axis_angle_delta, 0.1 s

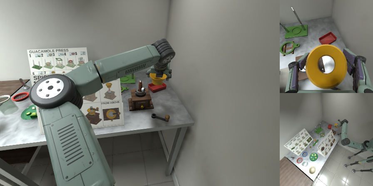R 835 -187 210, 63 -15 -76, -24 -97 -1, 94. Base. Head -7 37. Camera 242 -11 542, 80 -10 -60, -12 -99 0

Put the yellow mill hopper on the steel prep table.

position: -0.7 -3.7 -4.0; rotation: 0.00 0.00 -1.00 4.0; gripper: 8.0
